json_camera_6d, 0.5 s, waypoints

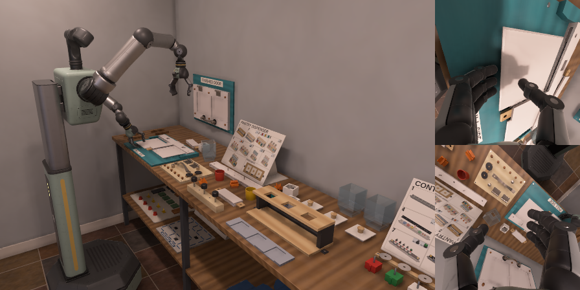R -210 -305 1954, -1 95 32, -96 -9 25, 69, tips 0 -44 145, 23 43 146, 0 42 147, -23 43 147. L -557 -16 2418, 43 72 54, 71 -64 29, 37, tips 0 29 145, 23 -26 146, 0 -26 146, -23 -27 146. Base. Camera 1619, 0 -95 -32
{"right": {"position": [-0.210, -0.305, 1.954], "rotation": [-0.263, 0.306, -0.915, -0.965, -0.091, 0.247], "gripper": 0.069, "thumb": [0.000, -0.044, 0.145], "index": [0.023, 0.043, 0.146], "middle": [0.000, 0.042, 0.147], "ring": [-0.023, 0.043, 0.147]}, "left": {"position": [-0.557, -0.016, 2.418], "rotation": [-0.558, -0.259, 0.789, 0.709, -0.643, 0.290], "gripper": 0.037, "thumb": [0.000, 0.029, 0.145], "index": [0.023, -0.026, 0.146], "middle": [0.000, -0.026, 0.146], "ring": [-0.023, -0.027, 0.146]}, "base": [0.000, 0.000, 0.000]}

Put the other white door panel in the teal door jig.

{"right": {"position": [-0.210, -0.305, 1.954], "rotation": [-0.266, 0.304, -0.915, -0.964, -0.093, 0.249], "gripper": 0.069, "thumb": [0.000, -0.044, 0.145], "index": [0.023, 0.043, 0.146], "middle": [0.000, 0.042, 0.147], "ring": [-0.023, 0.042, 0.147]}, "left": {"position": [-0.565, -0.015, 2.414], "rotation": [-0.558, -0.263, 0.787, 0.727, -0.613, 0.310], "gripper": 0.034, "thumb": [0.000, 0.027, 0.145], "index": [0.023, -0.025, 0.147], "middle": [0.000, -0.025, 0.146], "ring": [-0.023, -0.025, 0.146]}, "base": [0.000, 0.000, 0.000]}
